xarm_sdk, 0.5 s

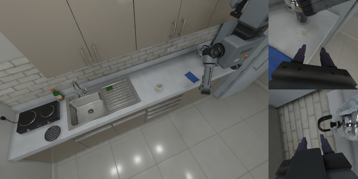R 491 -369 204, 85 -49 19, 21 -2 -98, 48. L 126 -81 121, 38 -73 -58, -89 -46 0, 50. Base. Camera -549 1179 1394, 56 -17 -81, -38 -92 -7
right.set_servo_cartesian([490.6, -369.3, 204.3, -78.8, 4.8, -118.7])
right.set_gripper_position(437)
left.set_servo_cartesian([125.6, -80.8, 121.3, -179.8, -54.8, -62.8])
left.set_gripper_position(450)
base.move(0.0, 0.0, 0.0)

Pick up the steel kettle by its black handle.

right.set_servo_cartesian([488.6, -364.2, 194.4, -84.3, 9.6, -137.1])
left.set_servo_cartesian([125.5, -81.0, 121.4, -179.9, -54.8, -62.8])
base.move(0.0, -0.1, 0.0)
